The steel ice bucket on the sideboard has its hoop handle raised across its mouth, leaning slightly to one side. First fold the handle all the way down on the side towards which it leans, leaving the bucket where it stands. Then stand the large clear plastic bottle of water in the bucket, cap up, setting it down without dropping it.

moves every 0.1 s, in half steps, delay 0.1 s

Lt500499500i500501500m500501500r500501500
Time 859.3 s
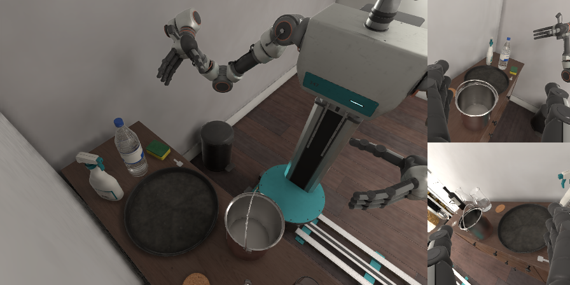C551 R473621419492532405409536520126t500425645i523574647m500574647r477574647e512677489 L578613317407521531529491595126t500576645i523426647m500426647r477426647e673672311

L497502499499498498500t500494500i500506500m500506500r500506500
L495506499500496496500t500488500i500512500m500512500r500512500
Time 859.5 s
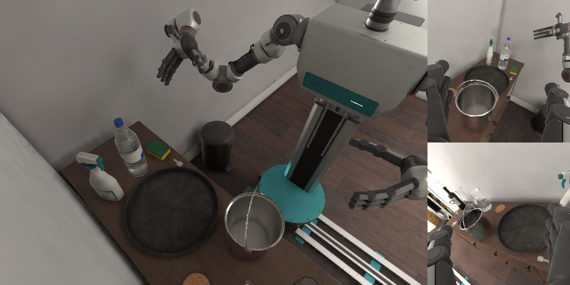C551 R473621419492532405409536520126t500425645i523574647m500574647r477574647e512677489 L578613317407522530529491595126t500574645i523428647m500428647r477428647e673672311

L486510497501494490500t500489500i500512500m500512500r500512500
L478516494500490484500t500490500i500511500m500511500r500511500
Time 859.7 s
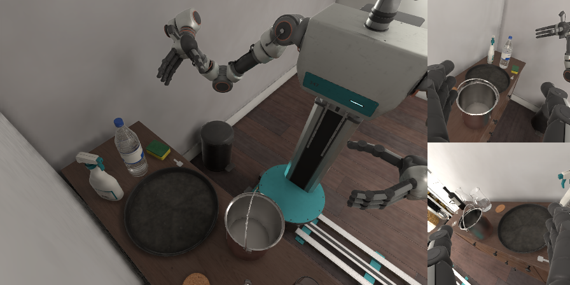C551 R473621419492532405409536520126t500425645i523574647m500574647r477574647e512677489 L577614317407525528526490596110t500566645i523437647m500437647r477437647e673671310

L470524492499484479500t500493500i500511500m500511500r500511500
L463528492499480475500t500494500i500511500m500511500r500511500
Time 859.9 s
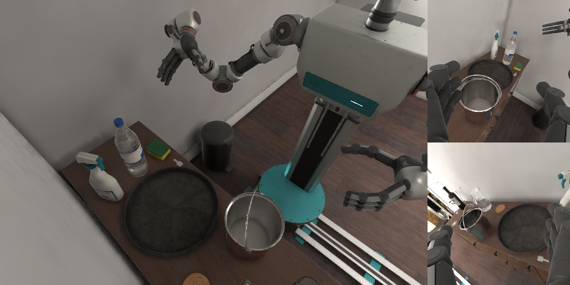C551 R473621419492532405409536520126t500425645i523574647m500574647r477574647e512677489 L573617316408532523520488597100t500561646i523443647m500443647r477443647e672668307

L459530490497480472500t500494500i500504500m500504500r500504500
L458532488499478470500t500493500i500504500m500504500r500504500
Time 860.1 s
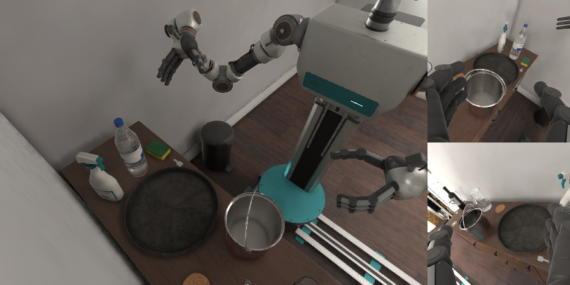C551 R473621419492532405409536520126t500425645i523574647m500574647r477574647e512677489 L570620315410540517513487598092t500559646i523448647m500448647r477448647e671666306

L458532488499478470500t500492499i500503500m500503500r500503500
L459530490499478470500t500499500
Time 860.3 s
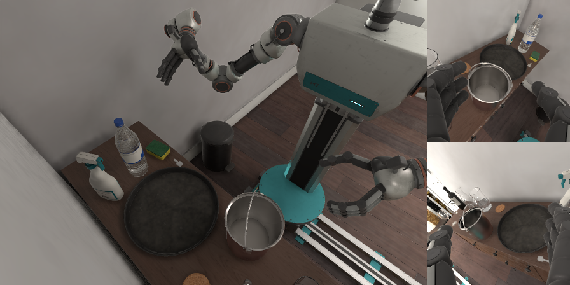C551 R473621419492532405409536520126t500425645i523574647m500574647r477574647e512677489 L565624313414550510503487599088t500555646i523449647m500449647r477449647e667661302

L459530490499478470500t500486500i500510500m500510500r500510500
L459532490499478470500t500498500i500501500m500501500r500501500e437470488
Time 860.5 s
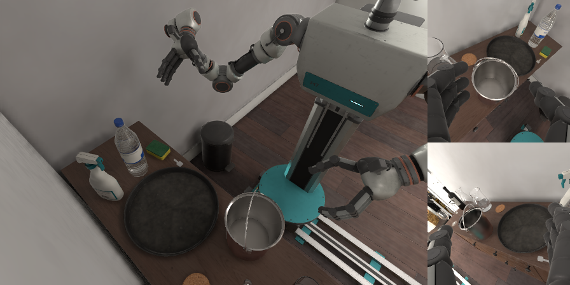C551 R473621419492532405409536520126t500425645i523574647m500574647r477574647e512677489 L560628312421561501491488599081t500552646i523453647m500453647r477453647e659655298

L459532490499478470500t500492500i500504500m500504500r500504500
L456532489497478472500t500502499i500497500m500497500r500497500
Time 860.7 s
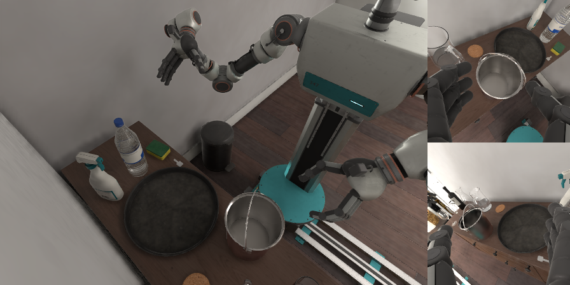C551 R473621419492532405409536520126t500425645i523574647m500574647r477574647e512677489 L555632310429570494482489598075t500548646i523455647m500455647r477455647e652652298

L456530489498478473500
L457530491500480472500e447454492
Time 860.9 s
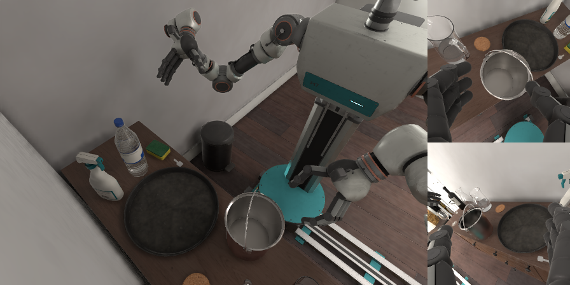C551 R473621419492532405409536520126t500425645i523574647m500574647r477574647e512677489 L550636309437577488472492596077t500548645i523454647m500454647r477454647e645648297

L462528490498482473500e456446489
L469524491498484478500e463450492
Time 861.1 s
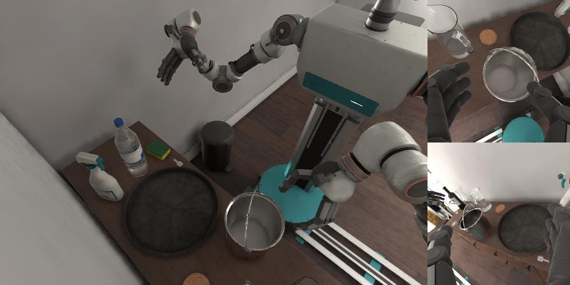C551 R473621419492532405409536520126t500425645i523574647m500574647r477574647e512677489 L546639307447583484465496594078t500549645i523453647m500453647r477453647e639642296

L477518493500486484500e473458493
L484512496498492489500e481468495
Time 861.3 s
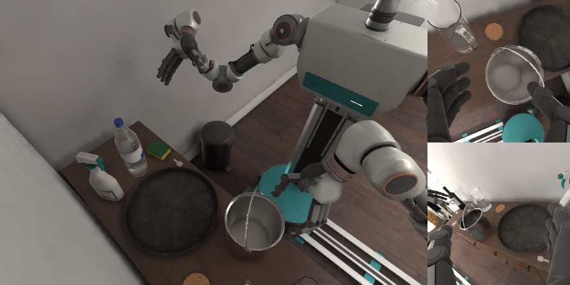C551 R473621419492532405409536520126t500425645i523574647m500574647r477574647e512677489 L543642307454586481460499592079t500550645i523453647m500453647r477453647e636637295

L492506498500496496500e492484498
hold
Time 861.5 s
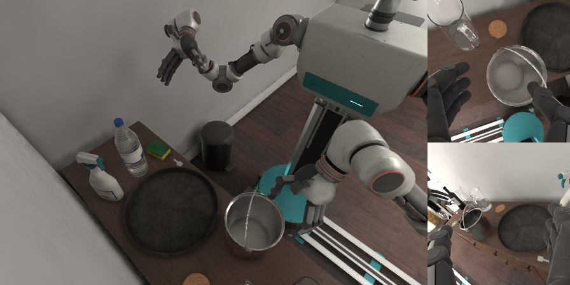C551 R473621419492532405409536520126t500425645i523574647m500574647r477574647e512677489 L542642306456587480458500591079t500550645i523453647m500453647r477453647e635635295

hold
hold
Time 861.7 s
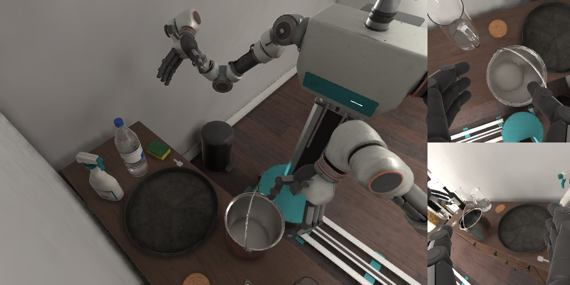C551 R473621419492532405409536520126t500425645i523574647m500574647r477574647e512677489 L542642306456587480458500591079t500550645i523453647m500453647r477453647e635635295

hold
L497508499
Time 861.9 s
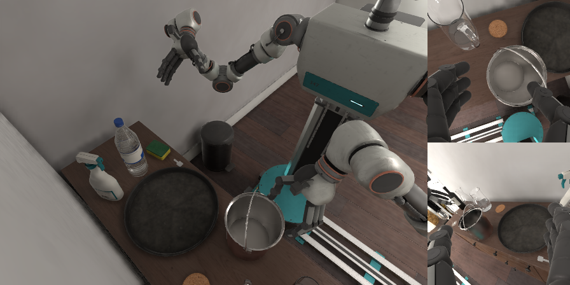C551 R473621419492532405409536520126t500425645i523574647m500574647r477574647e512677489 L542642306456587480458500591079t500550645i523453647m500453647r477453647e635635295

L495520499
L492536498
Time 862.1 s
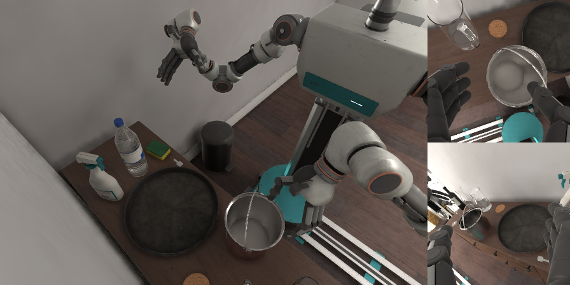C551 R473621419492532405409536520126t500425645i523574647m500574647r477574647e512677489 L542644306456587480458500591079t500550645i523453647m500453647r477453647e635636295

L488550496
L484558496
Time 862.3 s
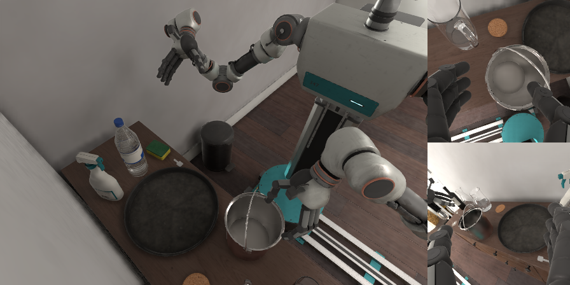C551 R473621419492532405409536520126t500425645i523574647m500574647r477574647e512677489 L540650306456587480458500591079t500550645i523453647m500453647r477453647e636639296

L481558500
L474544504499500498500
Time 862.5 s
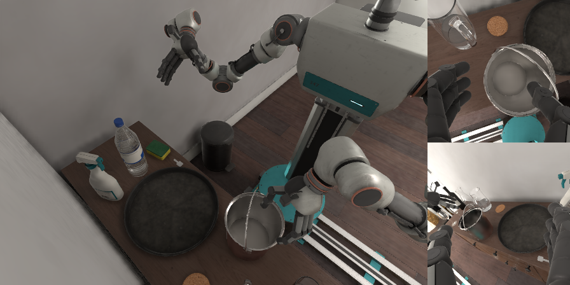C551 R473621419492532405409536520126t500425645i523574647m500574647r477574647e512677489 L538656305456587480458500591079t500550645i523453647m500453647r477453647e636642297

L466530509
L461518512499500498500
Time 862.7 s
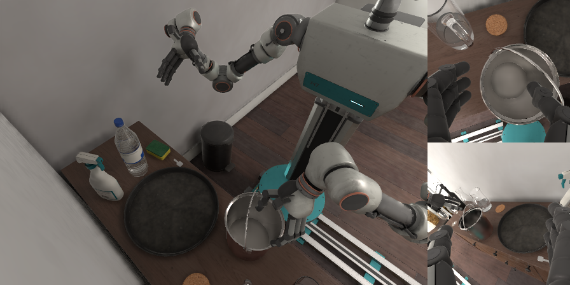C551 R473621419492532405409536520126t500425645i523574647m500574647r477574647e512677489 L536659306457588480458501591079t500550645i523453647m500453647r477453647e635642298

L460512515498500497500
L458510516497500495500e454496520
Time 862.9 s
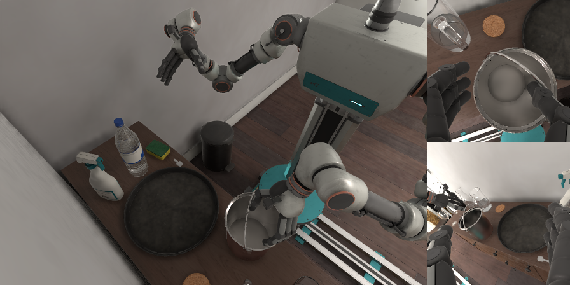C551 R473621419492532405409536520126t500425645i523574647m500574647r477574647e512677489 L530662308458588479458502591079t500550645i523453647m500453647r477453647e629642300

L458510516498500492500e451494522
L460514515498500492500e453492523
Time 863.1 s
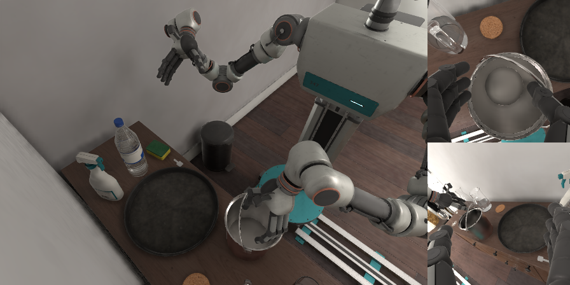C551 R473621419492532405409536520126t500425645i523574647m500574647r477574647e512677489 L527662309460589479458503591079t500550645i523453647m500453647r477453647e626642302

L462518514496500493500
L464522514496500493500
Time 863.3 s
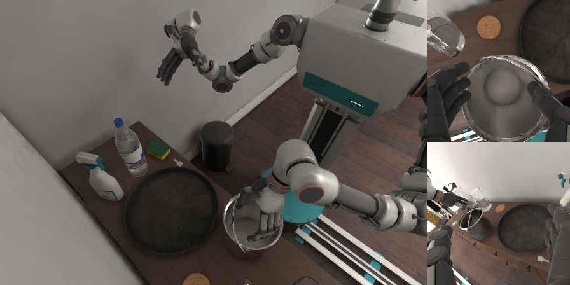C551 R473621419492532405409536520126t500425645i523574647m500574647r477574647e512677489 L522664311463590478458505591079t500550645i523453647m500453647r477453647e621641304

L468524512498500492500
L475522508
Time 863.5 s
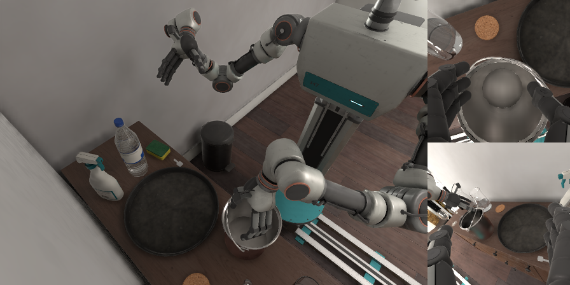C551 R473621419492532405409536520126t500425645i523574647m500574647r477574647e512677489 L518667312466591476459508591079t500550645i523453647m500453647r477453647e617640307

L484516505498500497500
L494508501
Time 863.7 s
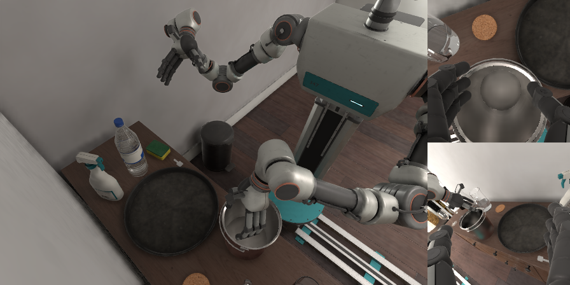C551 R473621419492532405409536520126t500425645i523574647m500574647r477574647e512677489 L516669313468592476459509591079t500550645i523453647m500453647r477453647e613640309

hold
hold
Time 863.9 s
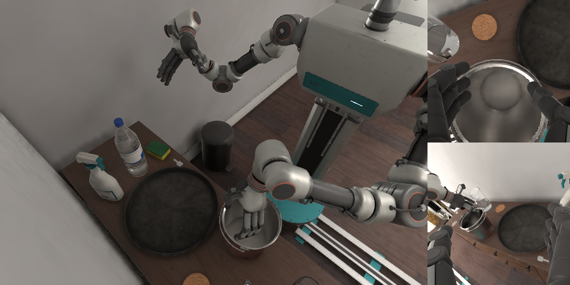C551 R473621419492532405409536520126t500425645i523574647m500574647r477574647e512677489 L515670313468592475459510591079t500550645i523453647m500453647r477453647e612639310

R496502498502502499500t500502500i500498500m500498500r500498500 L504494500
R490502494506506499500t500508500i500492500m500492500r500492500 L510484497
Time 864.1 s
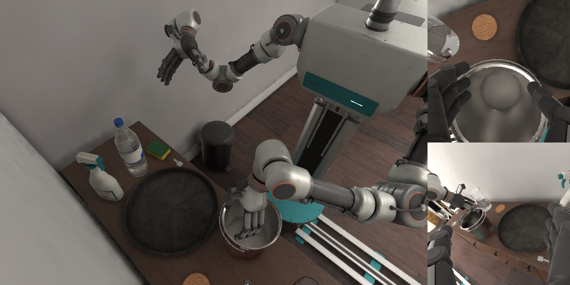C551 R473621419492532406409536520126t500425645i523573647m500573647r477573647e512677489 L516669313468592475459510591079t500550645i523453647m500453647r477453647e613639309

R479504489513510499500t500512500i500488500m500488500r500488500 L519470493
R471506482518516499500t500511500i500489500m500489500r500489500 L527460491
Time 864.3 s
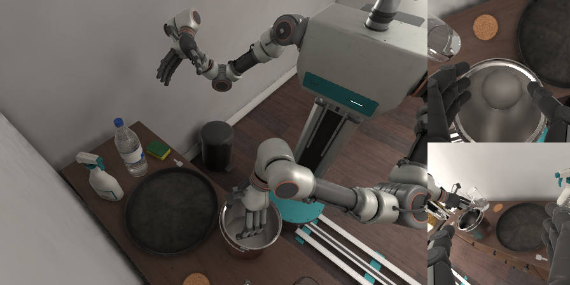C551 R471622418489535407410536524120t500430646i523568647m500568647r477568647e511676489 L517667313468592476459510591079t500550645i523453647m500453647r477453647e613639309

R463510478521520497500t500508499i500490499m500490499r500490499 L535460488
R457510474526522496500t500507499i500489499m500489499r500489499 L538464486
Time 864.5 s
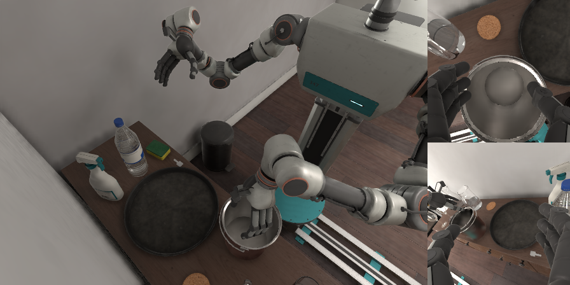C551 R466623416482544412413534535103t500438646i523559647m500559647r477559647e507671492 L521662311468591475459510591079t500550645i523453647m500453647r477453647e616636305

R452512475527524495500t500506500i500489500m500489500r500489500e458450504 L545470482e539476468
R451512473527526495500t500507500i500488500m500488500r500488500e457450495 L554474482
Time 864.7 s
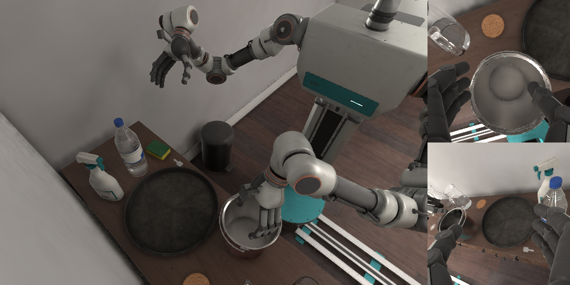C551 R461625413476554419417531546093t500441645i523552646m500552646r477552646e502665492 L526658309468591475459510591079t500550645i523453647m500453647r477453647e620634302

R453510472527524498500t500507500i500487500m500487500r500487500 L558482480
R455510471527524498500t500509500i500488500m500488500r500488500 L559488479
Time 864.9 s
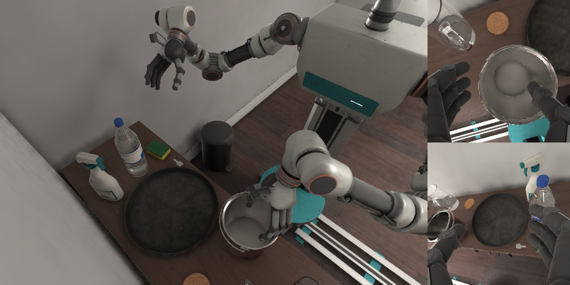C551 R455626410469562428422527556082t500444645i523545647m500545647r477545647e497659492 L533656307468591475459510591079t500550645i523453647m500453647r477453647e626633299

R453512472527526495500t500509500i500489500m500489500r500489500e456430496 L562490479
R453512472527526495500t500510499i500495500m500495500r500495500e458430488 L562492479
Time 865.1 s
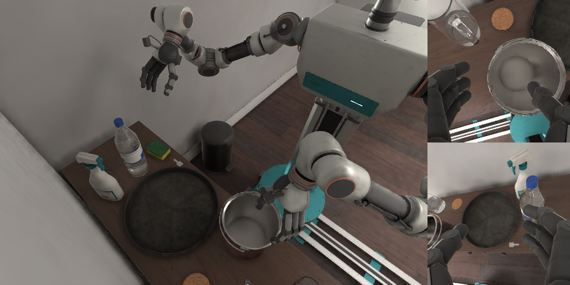C551 R450628407464570438429522566071t500449645i523538647m500538647r477538647e492652491 L540655305468591475459510591079t500550645i523453647m500453647r477453647e632634296

R451512473528524497500t500510500i500496500m500496500r500496500e462438471 L559490479
R453512472528524497500t500510500e464436468 L559490479
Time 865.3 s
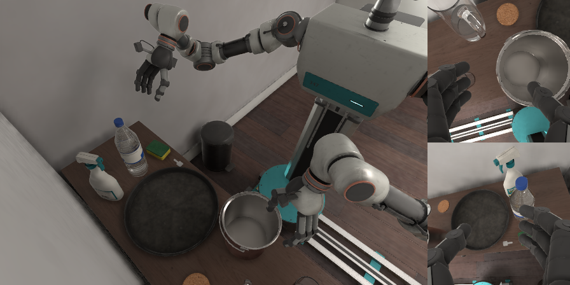C551 R444629404460577450435515575063t500455645i523536647m500536647r477536647e488645488 L547653303468591475459510591079t500550645i523453647m500453647r477453647e638634294

R453512472526524496500t500506500i500499500m500499500r500499500e467434464 L559492479e563482477
R453512472526524496500t500508499i500495499m500495499r500495499e473438458 L559492479e565472475
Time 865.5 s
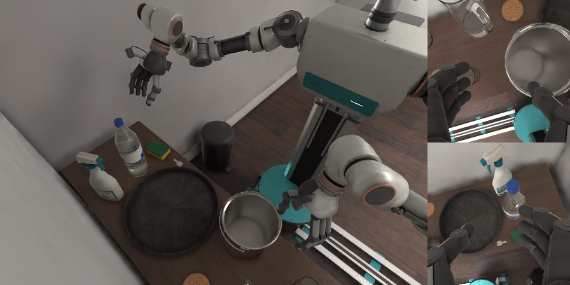C551 R440631402458581459441510580058t500459645i523535647m500535647r477535647e486641486 L552653301468591475459510591079t500550645i523453647m500453647r477453647e641634293

R460510475524520497500t500502500i500499500m500499500r500499500e478446455 L558490480e561484485
R466508478518516499500t500504500i500498500m500498500r500498500e484458458 L553490483
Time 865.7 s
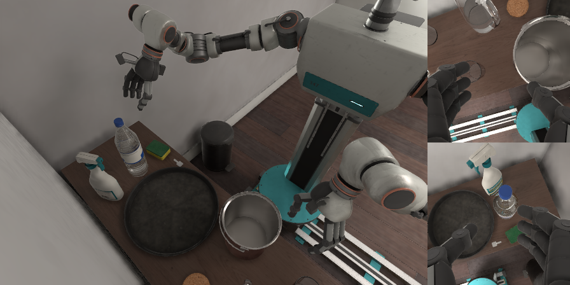C551 R434632399456586474450501587052t500462645i523532646m500532646r477532646e482631478 L560651298468591475459510591079t500550645i523453647m500453647r477453647e652630289

R477506486513512499500t500502500i500502500m500502500r500502500e490470471 L538494489
R486504492509508499500e494480482 L524496493
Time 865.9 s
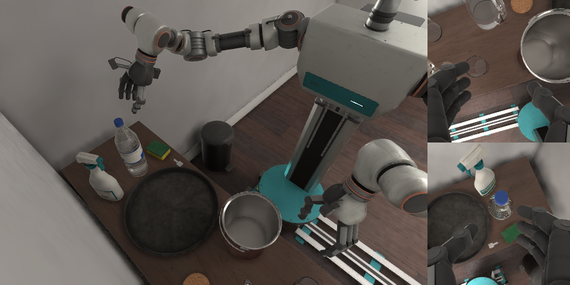C551 R432633397455587481454496589051t500463645i523533646m500533646r477533646e481627475 L564651297468591475459510591079t500550645i523453647m500453647r477453647e656630289

L510498497
hold
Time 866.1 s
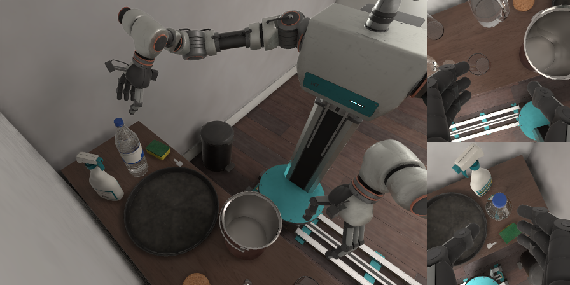C551 R431633397455588483456494590052t500464645i523534646m500534646r477534646e480626474 L566650296468591476459510591079t500550645i523453647m500453647r477453647e658630288

hold
L500500500
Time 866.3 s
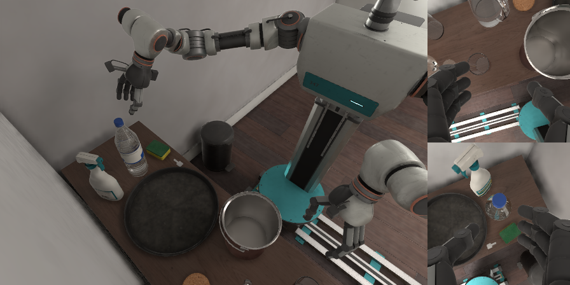C551 R431633397455588483456495590052t500464645i523534646m500534646r477534646e480626474 L566651296468592476459510591079t500550645i523453647m500453647r477453647e658630288

R499500498
R496508498
R491520496e500496507
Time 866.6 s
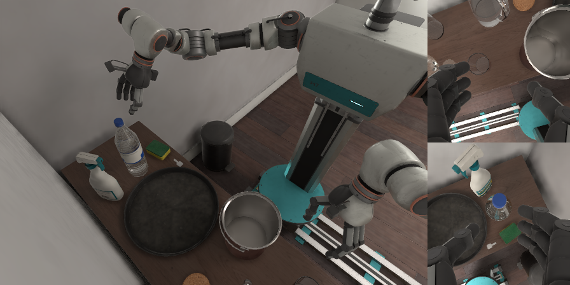C551 R430633397455588483456495589052t500464645i523534646m500534646r477534646e480626474 L566651296468592476459510591079t500550645i523453647m500453647r477453647e658630288

R480538493e501500509
R472552489e502508503
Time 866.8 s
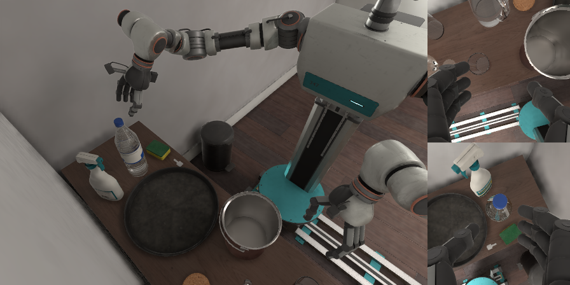C551 R430635396455588483456495589052t500464645i523534646m500534646r477534646e480626474 L566651296468592476459510591079t500550645i523453647m500453647r477453647e658630288

R471558487e503516498
R472554489
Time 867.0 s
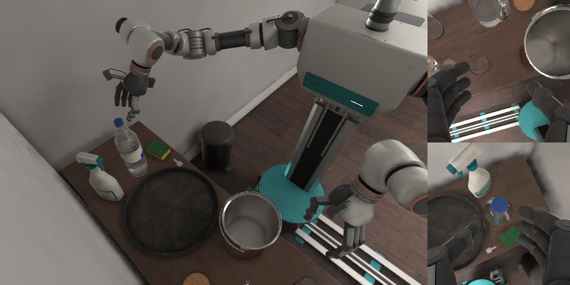C551 R427641395455588483456495589052t500464645i523534646m500534646r477534646e480627475 L566650296468592475459510591079t500550645i523453647m500453647r477453647e658630288

R476548491
R480538493
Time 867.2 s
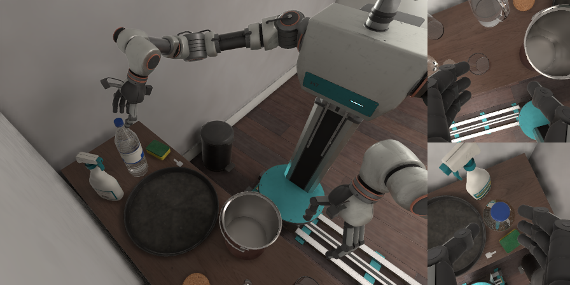C551 R423649394455588483456495589052t500464645i523534646m500534646r477534646e481630474 L566651296468592476459510591079t500550645i523453647m500453647r477453647e658630288

R485528495
R491520496
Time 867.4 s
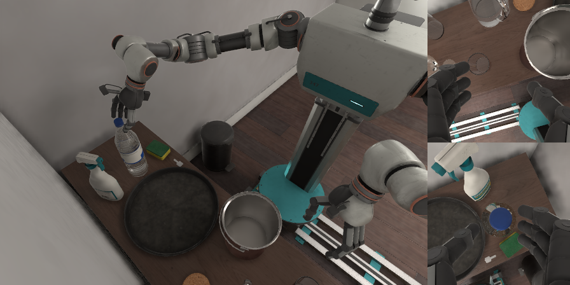C551 R421653393455588483456495589052t500464645i523534646m500534646r477534646e481631473 L566651296468592476459510591079t500550645i523453647m500453647r477453647e658630288

hold
hold
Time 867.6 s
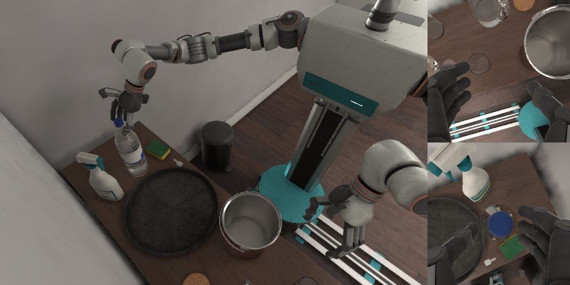C551 R420654393455588483456495589052t500464645i523534646m500534646r477534646e481631473 L566651296468592476459510591079t500550645i523453647m500453647r477453647e658630288

hold
R500500500
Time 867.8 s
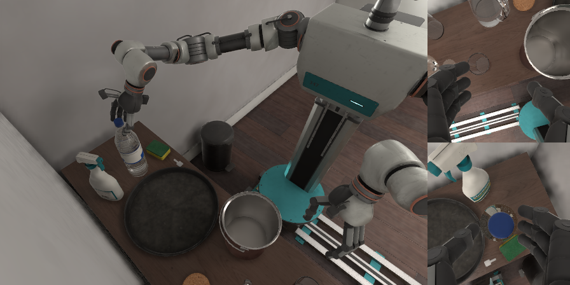C551 R420654392455588483456495589052t500464645i523534646m500534646r477534646e481631473 L566651296468592476459510591079t500550645i523453647m500453647r477453647e658630288

Rt500503500i500498500m500498500r500498500
Rt500508500i500492500m500492500r500492500
Rt500512500i500488500m500488500r500488500
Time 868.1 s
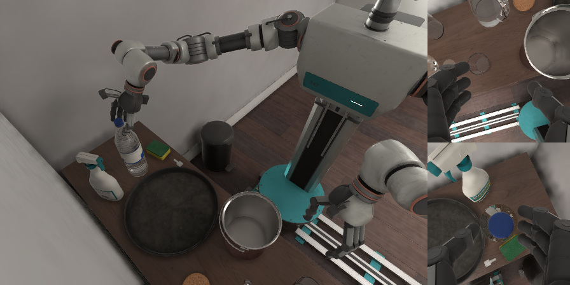C551 R420654392455588483456495589050t500465645i523533646m500533646r477533646e481631473 L566651296468592476459510591079t500550645i523453647m500453647r477453647e658630288

Rt500512500i500488500m500488500r500488500
Rt500512500i500489500m500489500r500489500
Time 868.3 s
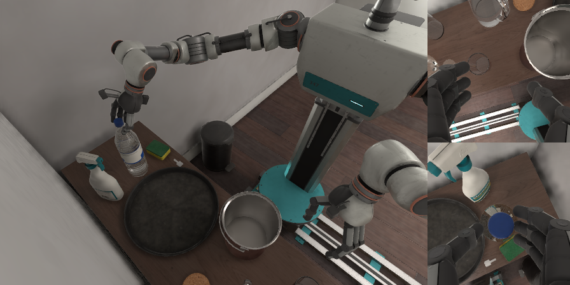C551 R420654392455588483456495589033t500473645i523524646m500524646r477524646e481631473 L566651296468592476459510591079t500550645i523453647m500453647r477453647e658630288

Rt500512500i500489500m500489500r500489500
Rt500502499i500501500m500499500r500501500
